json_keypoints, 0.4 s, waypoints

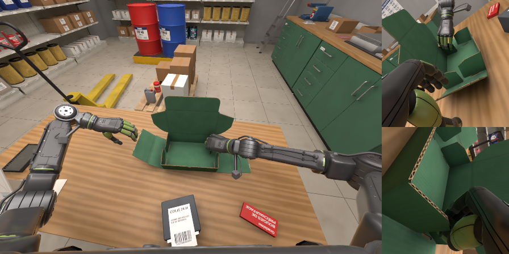R 474 -114 842, 53 -4 -85, 24 97 11, 0, tips 15 40 123, 20 52 125, 3 52 124, -12 51 121, -28 51 109. L 458 277 932, 1 -32 -95, -6 94 -32, 60, tips 15 -10 125, 21 -85 126, 4 -84 125, -13 -85 122, -28 -87 110. Base. Head -1 48. Camera 101 0 1413, 67 -1 -74, -2 -100 0
{"right": {"points": [410.9, -109.7, 944.2, 471.6, -123.6, 841.1, 476.3, -104.3, 843.2], "thumb": [15.0, 40.5, 123.0], "index": [20.3, 52.2, 125.0], "middle": [3.2, 51.8, 123.8], "ring": [-11.8, 51.5, 121.1], "little": [-28.5, 51.3, 108.7]}, "left": {"points": [456.5, 316.1, 1045.5, 455.7, 314.9, 919.1, 460.5, 239.4, 945.0], "thumb": [15.2, -9.5, 124.6], "index": [20.7, -84.6, 125.6], "middle": [4.2, -84.5, 125.5], "ring": [-12.7, -84.9, 121.9], "little": [-27.9, -86.8, 109.6]}, "base": [0.0, 0.0, 0.000], "head": [-0.017, 0.837]}

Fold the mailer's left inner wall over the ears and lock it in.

{"right": {"points": [410.8, -110.3, 940.8, 470.1, -123.9, 836.9, 475.0, -104.6, 839.0], "thumb": [19.3, 71.4, 107.0], "index": [19.3, 30.2, 113.0], "middle": [4.3, 43.8, 119.8], "ring": [-11.4, 48.5, 119.9], "little": [-28.1, 49.1, 107.9]}, "left": {"points": [458.4, 340.5, 975.2, 458.9, 310.6, 852.3, 463.5, 243.2, 894.6], "thumb": [15.4, -9.3, 124.6], "index": [20.7, -84.8, 125.6], "middle": [4.2, -84.3, 125.5], "ring": [-12.7, -84.6, 121.9]}, "base": [0.0, 0.1, 0.000]}
